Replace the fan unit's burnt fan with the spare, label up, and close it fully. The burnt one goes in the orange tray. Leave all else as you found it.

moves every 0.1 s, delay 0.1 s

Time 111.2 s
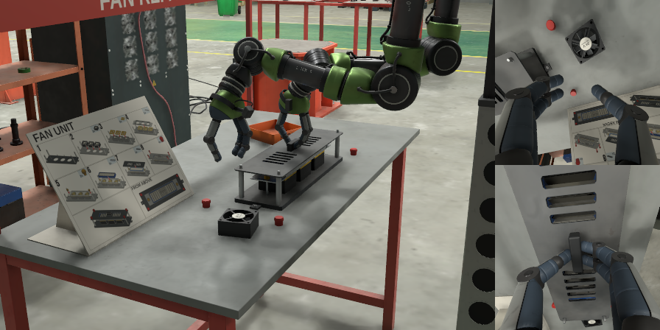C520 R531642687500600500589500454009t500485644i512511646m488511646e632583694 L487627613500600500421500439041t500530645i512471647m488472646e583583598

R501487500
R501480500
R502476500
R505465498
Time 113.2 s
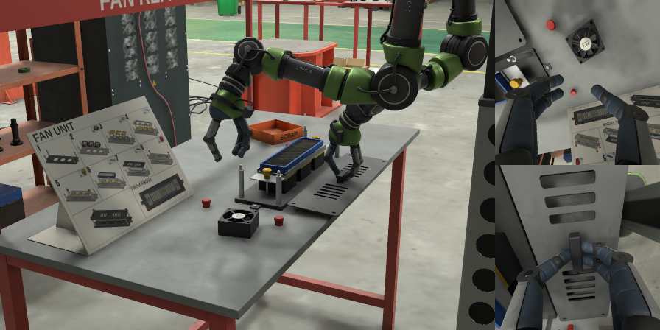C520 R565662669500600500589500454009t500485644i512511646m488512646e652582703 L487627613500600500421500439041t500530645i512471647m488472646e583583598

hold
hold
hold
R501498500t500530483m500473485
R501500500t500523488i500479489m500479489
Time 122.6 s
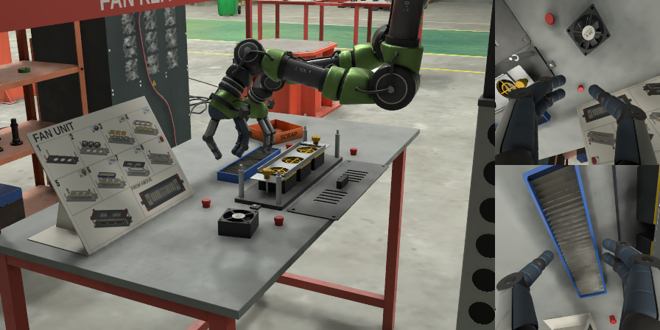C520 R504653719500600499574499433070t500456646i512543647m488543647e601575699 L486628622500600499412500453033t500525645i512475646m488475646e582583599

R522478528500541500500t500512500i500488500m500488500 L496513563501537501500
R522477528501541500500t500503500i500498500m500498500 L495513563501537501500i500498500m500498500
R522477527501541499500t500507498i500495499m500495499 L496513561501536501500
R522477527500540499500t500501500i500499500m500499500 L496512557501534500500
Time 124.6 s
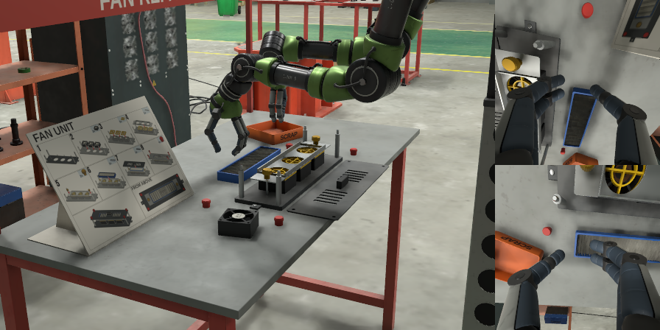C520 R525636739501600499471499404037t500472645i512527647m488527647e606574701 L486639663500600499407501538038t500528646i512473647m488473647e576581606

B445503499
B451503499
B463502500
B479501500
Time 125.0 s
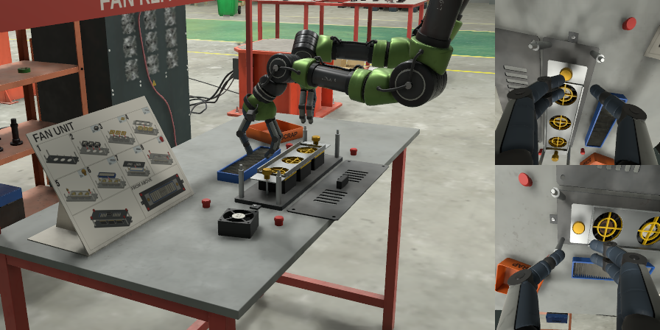C520 R548634726499600500471500404037t500472645i512527647m488527647e625575690 L509637650499600500408499538038t500528646i512473647m488473647e595581595

hold
hold
hold
hold
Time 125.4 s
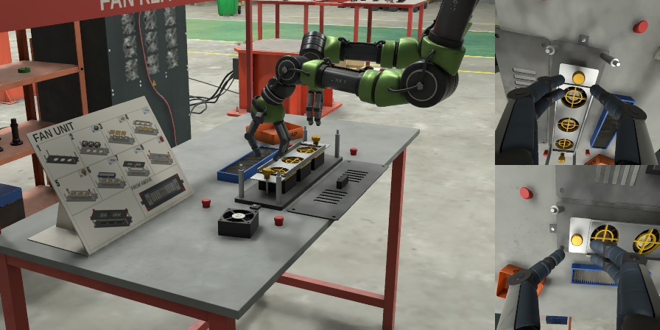C520 R550635725500600500471500404037t500472645i512527647m488527647e629574687 L511638648500600500407500538038t500528646i512473647m488473647e598580593

hold
hold
hold
hold
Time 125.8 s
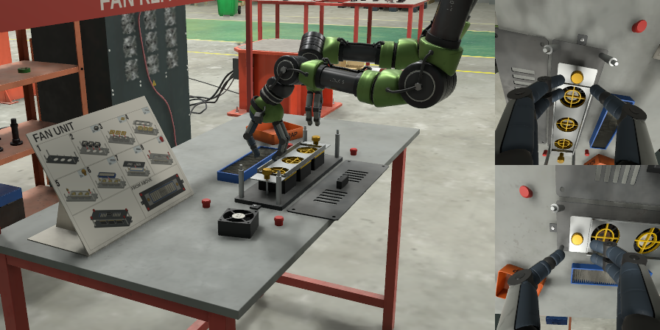C520 R550635725500600500471500404037t500472645i512527647m488527647e630575687 L511638648500600500407500538038t500528646i512473647m488473647e599581592

hold
hold
hold
hold
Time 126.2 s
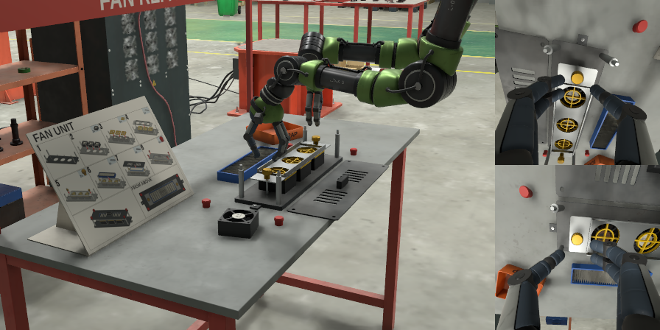C520 R550635725500600500471500404037t500472645i512527647m488527647e629574687 L511639648500600500407500538038t500528646i512473647m488473647e599580592

hold
R503508499 L502506499
R504518500 L501514500
R504529501 L500523500
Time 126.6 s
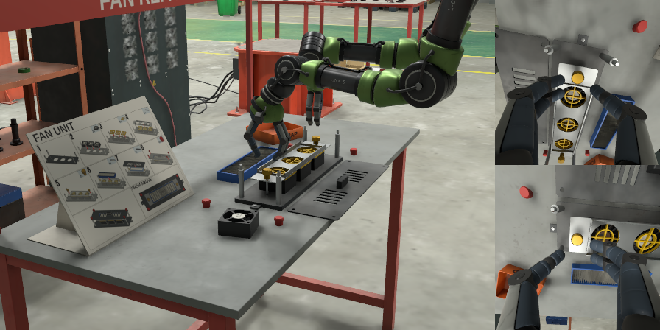C520 R550635725500600500471500404037t500472645i512527647m488527647e629574687 L511638648500600500407500538038t500528646i512473647m488473647e599581592

R503534501 L500526500
R502530500 L501523500
R502523499 L502517499
R502513499 L502509499
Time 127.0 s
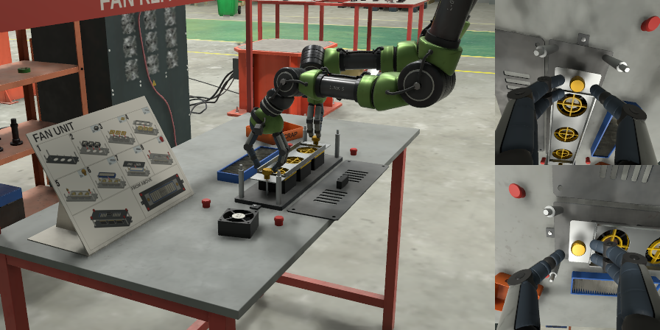C520 R551646725500600500471500404037t500472645i512527647m488527647e629574687 L511647648500600500408500538038t500528646i512473647m488473647e598580593

hold
hold
hold
R501499500500514500500t500502500i500498500m500498500 L500500500500496500500t500496500i500504500m500504500
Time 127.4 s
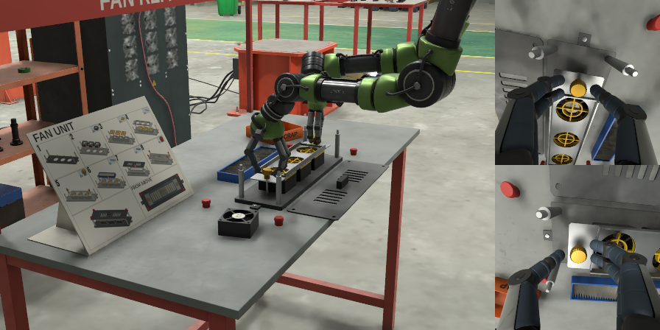C520 R551649725500600500471500404037t500472645i512527647m488527647e628574688 L511649648500600500407500538038t500528646i512473647m488473647e598580593

R501499500500528500500t500504499i500496499m500496499 L500500500500491500500t500488500i500512500m500512500
R501499499500541500500t500502500i500498500m500498500 L501499500500478500500i500512500
R501499499500546500500t500505499i500495499m500496499 L501499500500464500500t500493498i500505499m500505499
R501499499500548500500t500500501i500501500m500500501 L502499499500450500500t500486494i500510496m500509496
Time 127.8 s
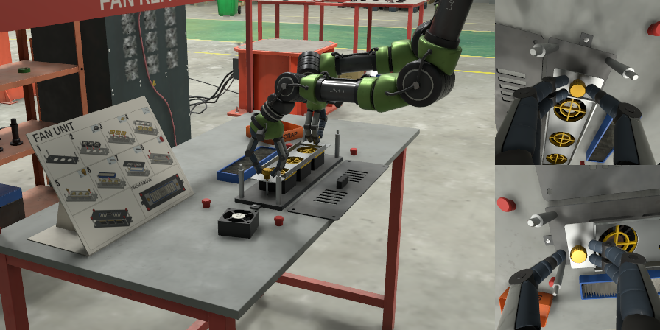C520 R551649725499600500448500414032t500475645i512524646m488524646e624572689 L511649648500600500404500529022t500520646i512481647m488481647e598580593

R502498500500548500500t500499501i500501500 L502500498500441500500t500483492i500510495m500510495
R502498499500548500500 L502499498500436501500t500479490i500513494m500513494
R502498499500549499500 L502498498499434501500t500477489i500514494m500514494
R502498499499549499500 L502498498499433500500t500476489i500515494m500516494
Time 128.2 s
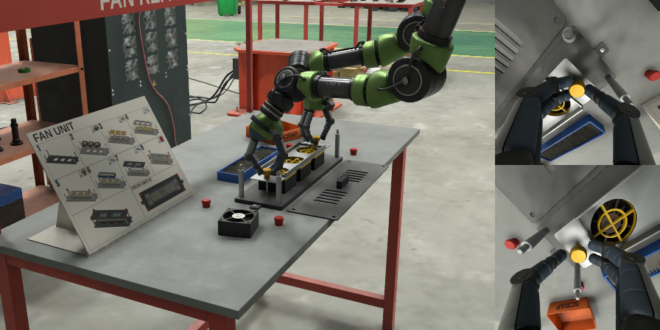C520 R551649725499600500411499454032t500475646i512524646m488524647e615566693 L511650648501600501405501468016t500518644i512485645m488485645e594578599

R502498499499549500500 L503498498499433500500
R502498500499549500500 L503498498499433500500t500477489
R503498499500549500500 L503498499499433500500
R502498499500549500500 L503498499499433499500
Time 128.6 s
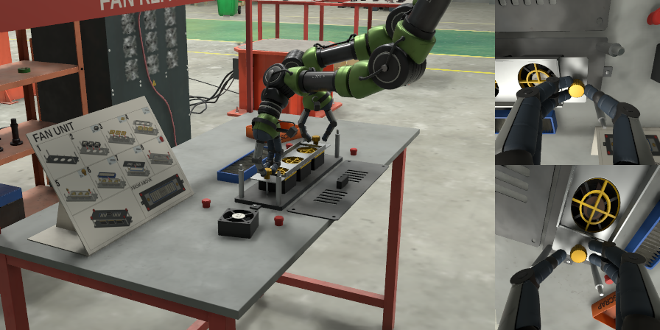C520 R551650724499600500400499509033t500474646i512524646m488524647e610560699 L511650648499600501454501411015t500517644i512485645m488485645e584572608

R503498498499549500500 L503498499500433499500
R502499499499549500500 L503497499500433499500
R502499499499549500500 L503498499500433499500
R501498500500549500500 L503498499500434499500
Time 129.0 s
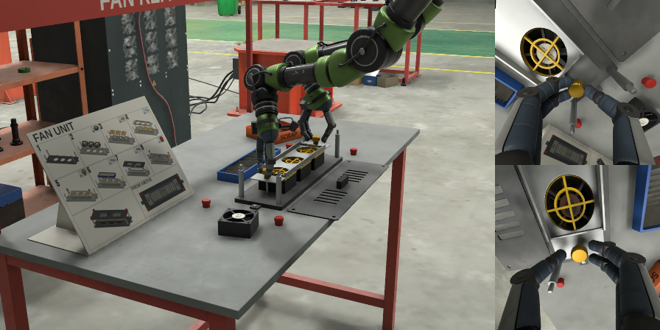C520 R551649724500600500421500561033t500474646i512524646m488524647e611560702 L511650648499600501529501404015t500517644i512485645m488484645e572564614

R502498499500548500500 L503498499500434499500
R502499499500548501500 L503498499500434499500
R502499499499549501500 L502497499500433499500
R502499500499549501500 L502498499500433499500
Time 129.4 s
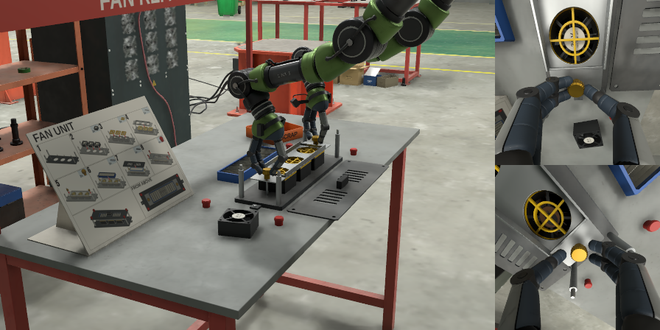C520 R551649724500600501465499594033t500474646i512524646m488524647e618565703 L512650648499600500587501450015t500516644i512485645m488484645e565560613

R501499499499549501500 L502498499501433499500
R501499499500549500500 L502498500501433499500
R501499499500549500500 L502498499501433500500i500517493m500518493
R501498499500549501500 L501498499501433500500
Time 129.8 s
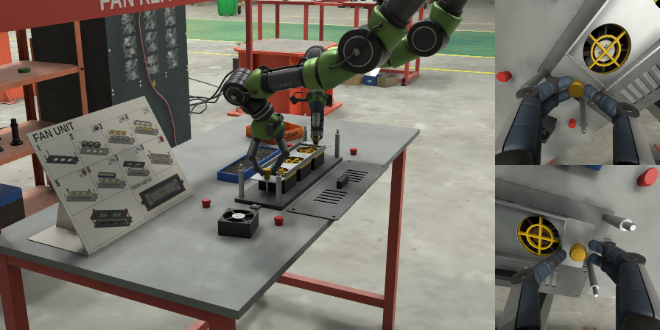C520 R551649724500600500521500598033t500474646i512524646m488524647e628571700 L512649649499600500597501524015t500516644i512485645m488484645e568565606

R501499499500549501500 L501498499501433500500
R501499499500549501500 L501498499501432500500
R501499499500548501500 L501498499501432500500
R501499499500548501500 L501498499501433501500
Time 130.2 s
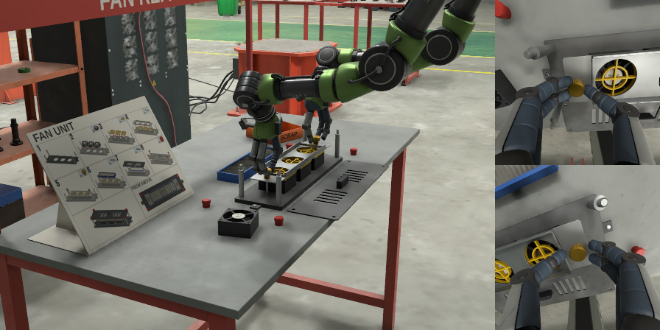C520 R551649725501600500570500571033t500474646i512524646m488524647e637576695 L511649649500600499553501585015t500516644i512485645m488484645e579573598

R501499500500548501500 L502498498501433501500
R501499500500549501500 L502498498501433501500
R501499499501548501500 L502498498501434501500
R501498499501543501500 L502498499501441502500
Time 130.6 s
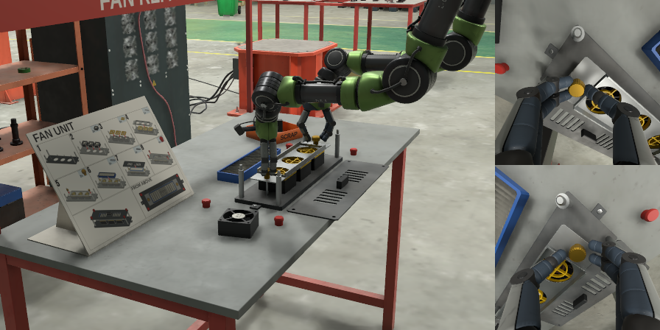C520 R551649725500600500597500523033t500474646i512524646m488524647e644579690 L511649649501600499479501598015t500517644i512485645m488485645e591578593

R501498499501535501500 L502498499501452502500
R501498499500522501500 L501498499500469502500
R501499499500511500500 L502498499500484502500
R501499500500504500500
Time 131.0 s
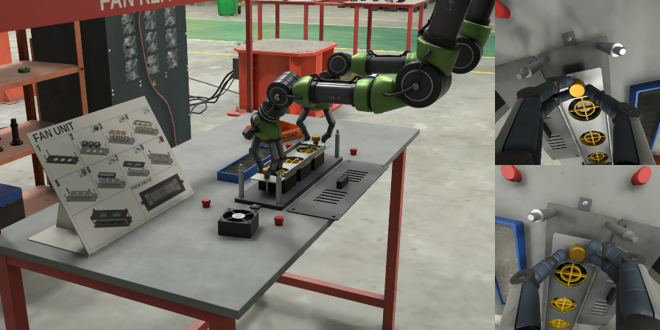C520 R551649725500600500598500480033t500474646i512524646m488524647e647580687 L511649649501600501428500570015t500517644i512486645m488486645e597580592

hold
hold
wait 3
R502499499
hold
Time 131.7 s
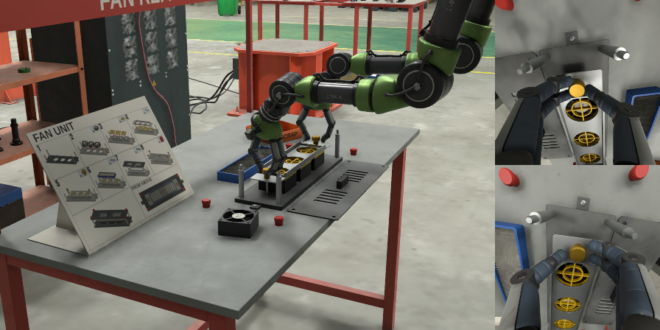C520 R551649725500600500597500477033t500474646i512524646m488524647e647580687 L511649649500600501425500566015t500517644i512486645m488486645e598580592

hold
R502499500500496500500t500506500i500492500m500494500 L502498499499505501500t500488495i500508497m500508497
R502499500500490500500i500490500 L502498499499513501500t500499500i500501500m500501500
R502499500500478500500i500495500m500494500 L502498499500528501500t500501500i500499500m500498500
R502499499500465500500t500503500i500495500m500494500 L502498499500543501500t500502500i500497500m500497500
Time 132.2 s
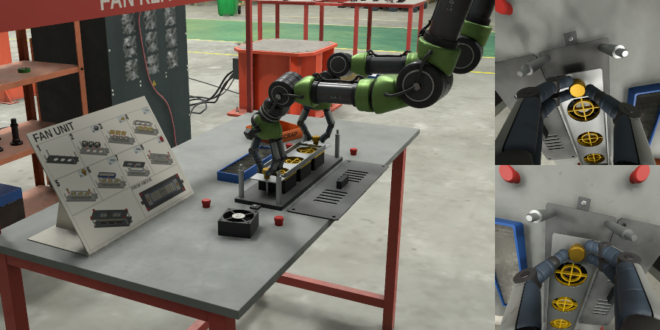C520 R551649725500600500599500483023t500479646i512518647m488520647e647580687 L511649648501600500430500571017t500520645i512485645m488485645e597580592

R502499499500451500500t500507498i500497499m500495498 L501499500500555501500t500502499i500496500m500496500
R501499499500441500500t500516493i500490496m500490495 L501499500500562501500t500502499i500496500m500496500
R501499498499435500500t500525488i500485493m500485492 L500498500501566501500m500497500
R501499498499432500500t500523489m500487494 L500498500501567500500t500501500i500497500m500497500
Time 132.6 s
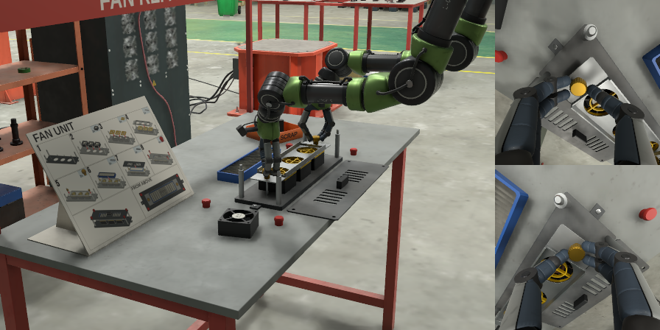C520 R551649725501600501593499537016t500480645i512514645m488514645e644579690 L512649648500600499483501599024t500523644i512481645m488482645e592579593

R502498498499432500500t500524489i500485494m500486495 L500498500501567500500t500501501i500497501m500496501
R503498499499432501500i500484493m500486495 L501498500501567500500t500502501i500496501m500496501
R503498499499432500500i500483493 L502497499500567499500
R503498499499433500500m500486494 L502497499500567499500m500498501
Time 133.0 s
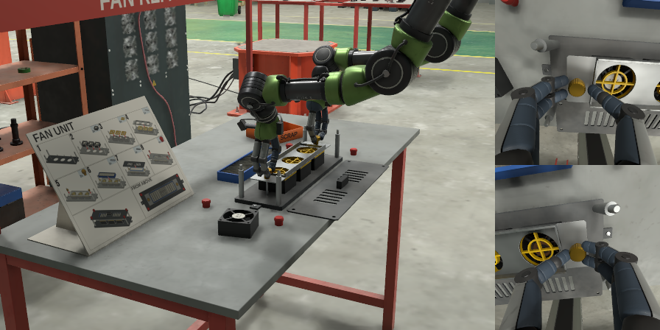C520 R551649725500600501540499592015t500482644i512514645m488513645e634575697 L512650648499600500557500582030t500524645i512478646m488478646e580574597

R503498498499433499500 L501498499499566499500m500498501
R503498498499433499500t500520491i500485494m500488495 L501498499499566500500i500499500
R503498498499433499500t500515494i500488496m500492497 L502498499499566500500
R503498498499432499500t500516494i500487495m500490497 L502497498499567500500
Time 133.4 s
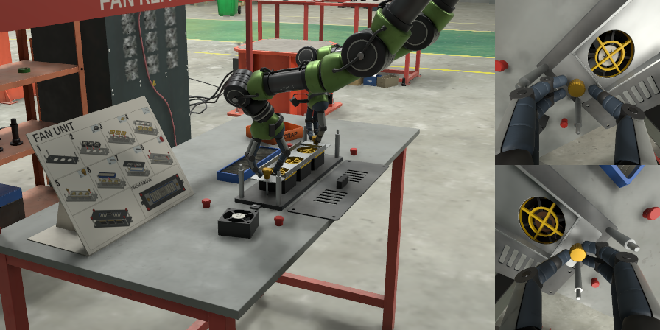C520 R551649725499600501465499593015t500482644i512515645m488513645e621567702 L512649648499600501598501520032t500525645i512476646m488476647e569566605

R503498498500432499500t500517493i500486494m500489496 L502498498499567500500
R503498498500432499500t500520491i500483493m500486494 L502498498499567500500
R503498499500433499500t500522490i500481492m500484493 L502498498499567500500
R503498499500433499500t500521490 L501498498499567500500
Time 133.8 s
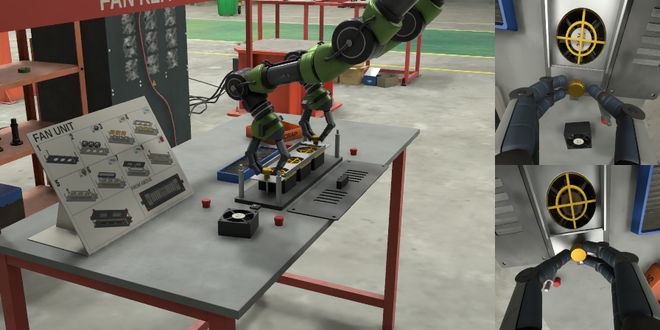C520 R551649725499600500409499542015t500483644i512516645m488514645e611560702 L512649648500600501585501447032t500525645i512476646m488476647e565560613

R503498499501432499500 L501498499499567501500
R503498498501432499500 L502498499499567501500
R503498498501432499500 L502498499499566501500
R503498498501432500500 L501498498499566501500
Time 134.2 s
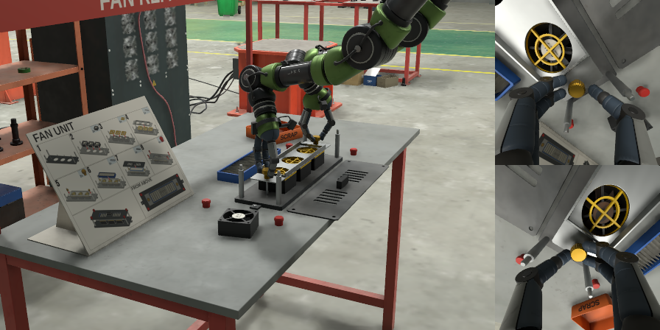C520 R551649725499600499406499467014t500483644i512516645m488514645e613563696 L511649648500600501524501403032t500525645i512476646m488476647e571563615

R503498498501432500500 L501498498499567501500
R503498498502432500500 L501499498500567501500
R503498498502432500500 L501499499500567501500
R503498498502432501500 L501499499500567501500
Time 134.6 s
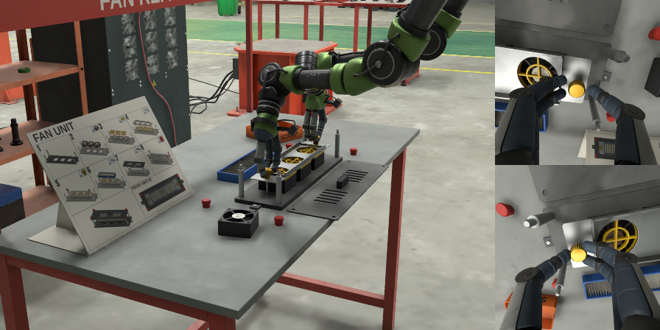C520 R551649725500600499455499410014t500483644i512515645m488514645e623571689 L511649648501600500450501413032t500525645i512476646m488476647e583572609

R504498498501432501500 L501498499500567502500
R504498499501432501500 L502498500501567502500
R504498499501432501500 L502498500501566501500
R503498499501433501500 L501499500502565501500
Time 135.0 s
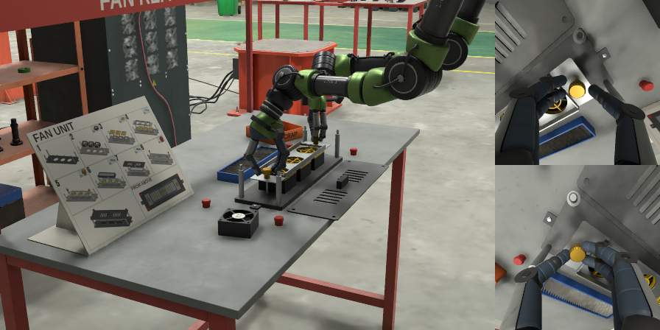C520 R550649725501600499531499405014t500482644i512514645m488513645e637578686 L511649648501600499404501472032t500525645i512476646m488476647e593578600

R503498499501440502500 L500498500502558501500
R503498500501451502500 L500498500502548502500
R502498500501469503500 L500498501502530502500
R502498501500484502500
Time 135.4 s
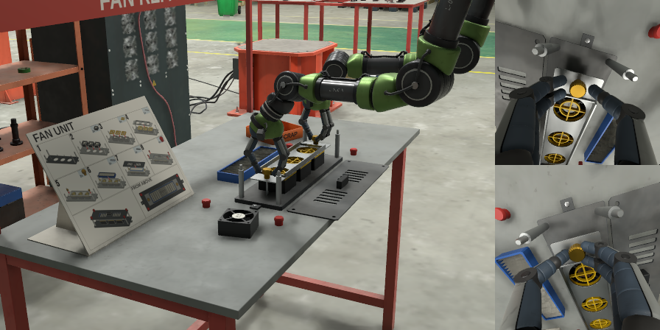C520 R551649724501600500583499444014t500481644i512513645m488512644e645580686 L511649648501600499406501535032t500525645i512476646m488476647e598580593

L501499500501505501500
L501499500
hold
hold
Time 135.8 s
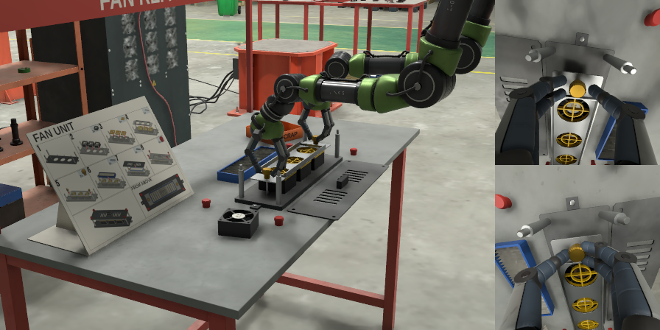C520 R551649725501600500587499451014t500481644i512513645m488512644e646580686 L511649648499600500410499543032t500525645i512476646m488476647e599580592

R502498500500505501500t500512496i500492497m500493498 L502499500500496500500t500493501i500508501m500506500
R503498500500512501500t500499500i500499500m500499500 L502499500500490499500t500491501i500510501
R503498501500528501500t500499500i500501500m500501500 L502499500500478499500t500496500i500505500
R503498501500543501500t500498500i500503500m500503500 L501499500500465500500i500505500m500506500
R502499501500556501500t500498500i500505500m500504500 L502499499500451500500t500495498i500503499m500502499
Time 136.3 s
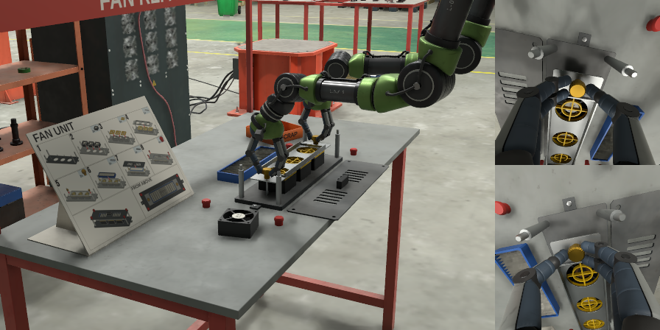C520 R551649724501600500581499441018t500478645i512514645m488513645e646580685 L511649648500600500406500534021t500520646i512483647m488481647e598580593

R501499500501562501500t500497499i500508500m500507500 L501499499499441500500t500488496i500507497m500506497
R499498501501565501500t500496500i500508501m500509501 L501499499499435500500t500480492i500513495m500511495
R499497500501566501500t500497500m500507501 L501499499499433500500t500474488i500516493m500515494
R499497500501567500500t500500501i500504501 L502498499499432501500t500474488i500516493m500515494
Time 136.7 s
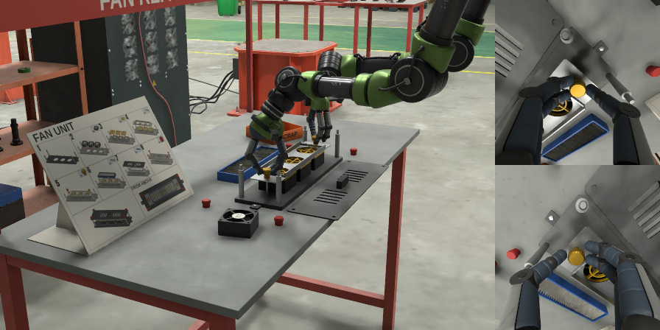C520 R552649725500600499528499404028t500475645i512520645m488520645e639578686 L511649648501600501404501474017t500519645i512486646m488485645e594578599

R501498499501567500500m500502501 L502498499499432501500i500517493
R501498500501567500500 L503498499499432500500m500516494
R501498500500567500500 L503498499499432500500t500476489
R501498500500567499500 L503498499500432499500t500479491i500515494m500514495
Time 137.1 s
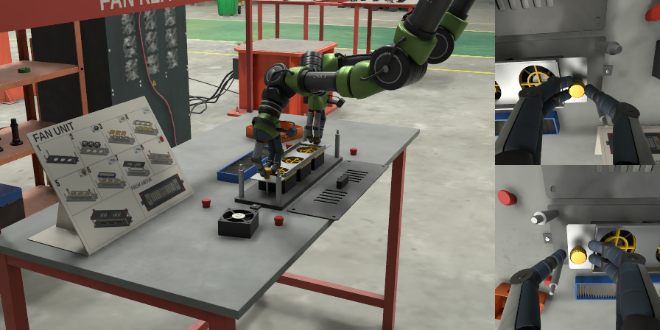C520 R552649725499600500453500412033t500474646i512524646m488524646e626573688 L511649648500600501450501413015t500518645i512486646m488485645e584573608

R501498499499567499500 L503498498500433499500t500478490i500516493m500515494
R502497499499566499500 L503498499500433499500t500477489i500517493
R502497499499566500500 L503498499499433499500t500479491i500515494m500514495
R502498499499566500500 L503498499499433499500t500484494i500511496m500510497
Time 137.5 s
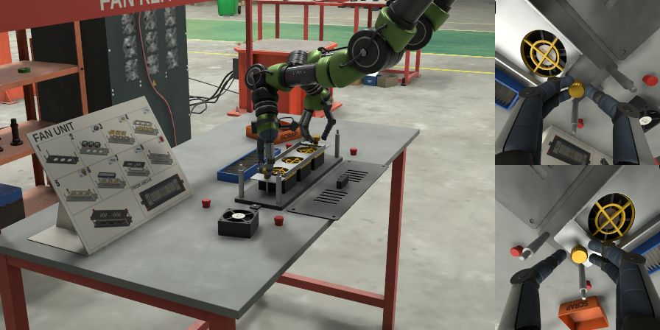C520 R551649725499600501405500469033t500475646i512524646m488524647e613564695 L511649648499600501525502403015t500517645i512486646m488485645e573565614

R502498499499567500500 L503498499499433499500t500482493i500513495m500512496
R502498499499567500500 L503498499500433499500t500484494i500512495m500511496
R502498499499567500500 L502498499500432499500t500483493i500513495
R501498499499567501500 L502498499501432499500t500481492i500515494m500514495
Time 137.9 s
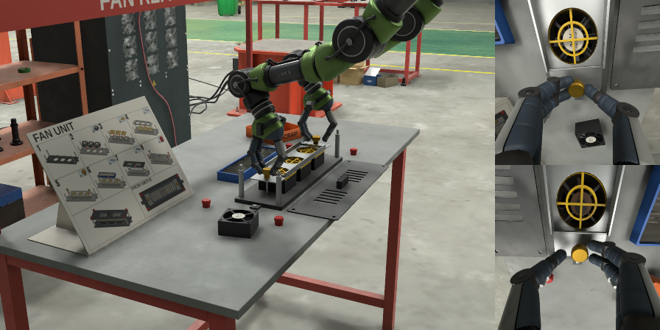C520 R551649724500600501410499543033t500475646i512524646m488524647e610560701 L512649648499600500585501448015t500517645i512486646m488484646e565559614

R501498499499567501500 L502498499501432499500t500479491i500517493m500515494
R501499498499567501500 L502498499501432500500t500479490m500516493
R501499498499567501500 L502498499501432500500
R501499499499567501500 L502498499501432500500t500480491
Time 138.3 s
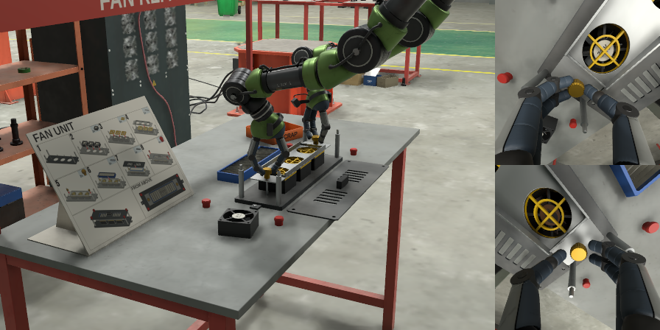C520 R551649724500600501465499594033t500475646i512524646m488524647e619565703 L512649649499600500597501523015t500517645i512485646m488484646e568565606

R501498499499567501500 L502498499501432500500
R501498499500566501500 L502498499501432500500
R501499499500566501500 L502498499501432500500
R501499499500566501500 L502498498501432500500
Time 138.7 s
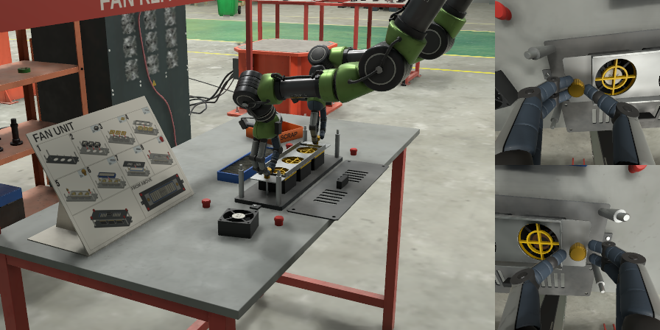C520 R551649724501600500540499592033t500475646i512524646m488524647e632573698 L511649649500600499554501584015t500517645i512485646m488485645e579573598

R501499500500567501500 L502498498501432501500
R501498500501567501500 L502498498501432501500
R501498500501565502500 L502498498501434501500m500514495
R501498500502558502500 L502498499501441502500
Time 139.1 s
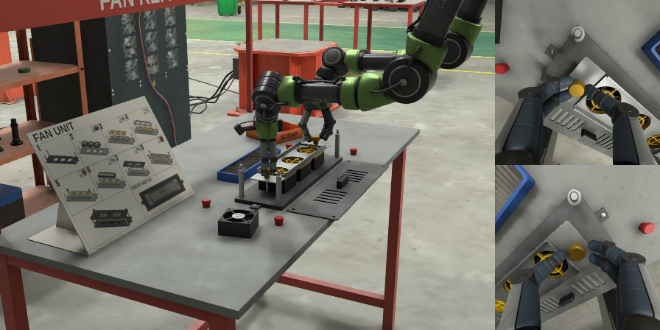C520 R551649725502600499596499530033t500475646i512524646m488524647e644579690 L511649649501600499470501595015t500518645i512486646m488486645e593579592

R500498500502548502500 L502498499500452502500t500477490m500513495
R500498500502531501500 L502498500500469502500
R500499500501516501500
hold
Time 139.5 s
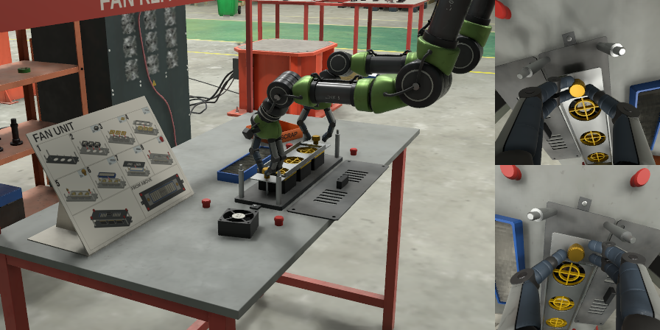C520 R551649725500600500598500481033t500475646i512524646m488524647e647580687 L511649648501600500428500570015t500518645i512486646m488486645e597580592

Lt500478490i500515493m500512495
L502498499
hold
R502499500500498500500t500505500i500492500m500495500 L502498499500503501500t500489496i500508497m500506498
R502499499500494500500i500490500 L502498499500507501500t500499500i500500501m500501500
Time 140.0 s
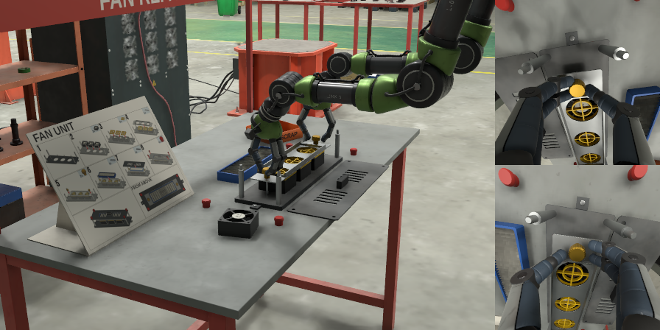C520 R551649725500600500597500477033t500475646i512524646m488524647e647580687 L511649648501600500425500566015t500518645i512486646m488486645e597580592

R502499499500484500500t500505500i500496500m500495500 L502498499500519501500t500501500i500499500m500498500
R501499499500471500500i500495500m500495500 L502498500499535501500t500502500i500497500m500497500
R501499499500457500500t500501500m500495500 L501499500499549501500t500503499i500496499m500495500
R501499499500445500500t500504499i500499500m500499500 L500499500500559501500t500504499i500491500m500493500
